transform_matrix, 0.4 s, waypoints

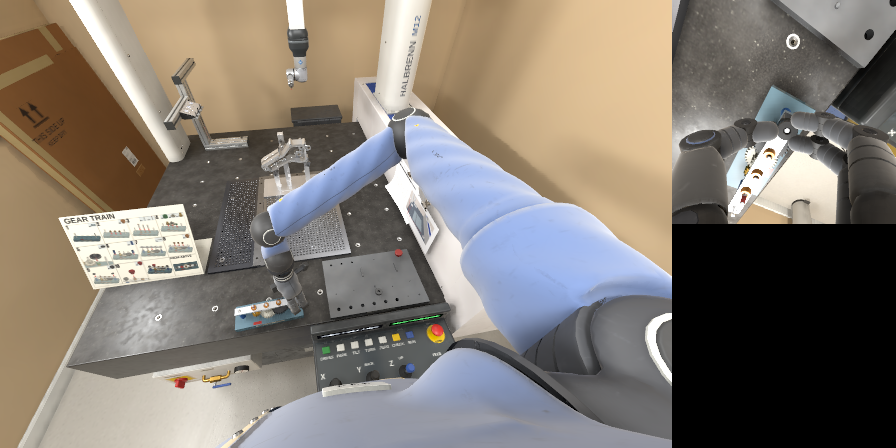R 514 25 66, 0 1 -100, -93 -37 0, 12, tips 0 -18 158, 15 17 159, -15 16 159. Base. Camera 133 -26 872, 63 -19 -75, -28 -96 0
matrix: 0.367 -0.930 -0.003 0.514 -0.930 -0.367 0.005 0.025 -0.006 0.000 -1.000 0.066; gripper: 0.012; thumb: 0.000 -0.018 0.158; index: 0.015 0.017 0.159; middle: -0.015 0.016 0.159
base: 0.000 0.000 0.000

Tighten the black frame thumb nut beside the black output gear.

matrix: 0.175 -0.985 0.002 0.512 -0.985 -0.175 0.006 0.025 -0.006 -0.003 -1.000 0.066; gripper: 0.000; thumb: 0.000 -0.007 0.152; index: 0.015 0.009 0.155; middle: -0.015 0.008 0.155
